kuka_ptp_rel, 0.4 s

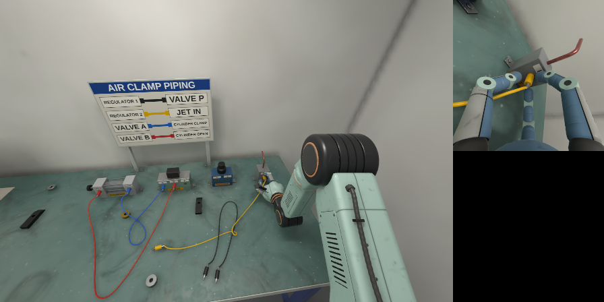R joints 9 43 120 -9 -66 63, 612 -65 898, 96 0 -28, 13 -87 47, 28, tips 0 -22 147, 19 11 147, -19 11 146. Torso joints 260. Base. Head -7 38. Camera 59 199 1522, 79 -10 -61, -13 -99 0

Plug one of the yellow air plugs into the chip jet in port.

PTP_REL {A1 0.50, A2 0.67, A3 2.11, A4 -0.41, A5 -4.37, A6 -0.57}
GRIP(15.7)
SET_thumb({thumb_x 0.0, thumb_y 7.2, thumb_z -0.1})
SET_index({index_x -7.7, index_y -5.0, index_z -0.2})
SET_middle({middle_x 5.3, middle_y -3.5, middle_z 0.3})
